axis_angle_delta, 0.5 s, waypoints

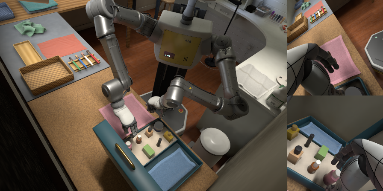R 662 -133 141, 5 7 -100, 59 80 9, 50, tips 13 18 135, 25 84 136, 7 83 136, -11 43 71. L 516 -24 139, 5 14 -99, 48 86 15, 49, tips 13 -18 134, 26 -84 135, 7 -84 135, -11 -44 71. Base. Camera 1165 -20 1016, -64 -9 -76, -26 96 11

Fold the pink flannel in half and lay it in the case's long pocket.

right position: -9.9 -12.3 -2.5; rotation: -0.81 0.59 0.01 5.0; gripper: 5.0; thumb: 0.1 0.0 0.0; index: 0.0 -0.1 0.0; ring: 0.0 0.0 0.0
left position: -9.9 -12.3 -2.3; rotation: -0.70 0.33 -0.64 10.9; gripper: 5.0; thumb: 0.0 0.0 0.0; index: 0.0 0.0 0.0; middle: 0.0 0.0 0.0; ring: 0.0 0.0 0.0
base: 0.0 0.0 0.0
